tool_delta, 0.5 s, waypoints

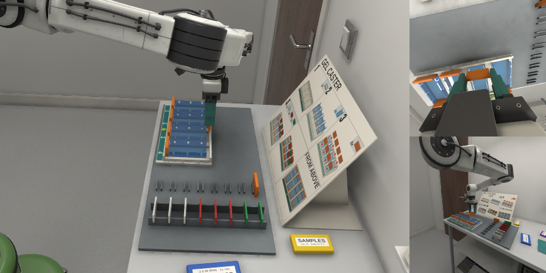R 42 605 984, 0 100 -7, -1 -7 -100, 55. Base. Camera 707, 3 57 82, 100 -5 0

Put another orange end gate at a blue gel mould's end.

R500497514500499500494 B500500500
